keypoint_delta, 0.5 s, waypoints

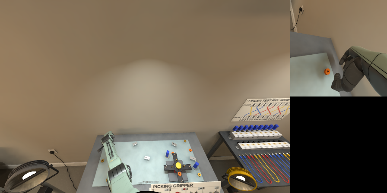R -325 967 563, 21 96 15, -59 0 81, 21, tips 22 28 128, 22 84 131, 8 53 89, -13 49 80. Base. Camera 1047, 0 60 80, 100 0 0

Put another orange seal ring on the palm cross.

R500564500502501497497501504t500500500i500500500m500500500r500500500 B500500500
